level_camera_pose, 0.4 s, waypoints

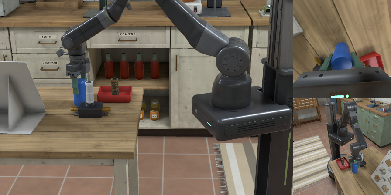R -286 731 1860, 0 100 0, 41 0 91, 53. Camera 798, -1 38 92, 100 2 0
R429683715500600500541500591053

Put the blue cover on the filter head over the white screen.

R428676715500600500541500591044
